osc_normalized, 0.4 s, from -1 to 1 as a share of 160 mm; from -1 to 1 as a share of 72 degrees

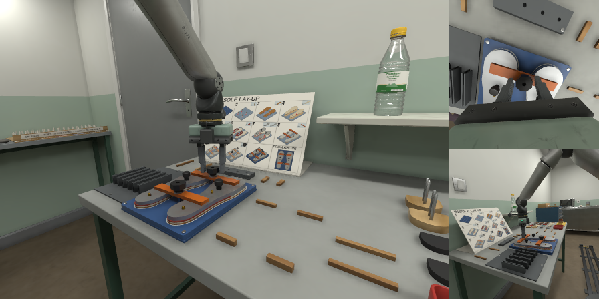R 591 121 46, 0 0 -100, 39 -92 0, 44. Base. Camera 169 -235 222, 78 58 -22, 59 -81 -3

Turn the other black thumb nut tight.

[-0.004, 0.002, 0.000, -0.001, 0.000, 0.619, 0.19, 0.000, 0.000, 0.000]
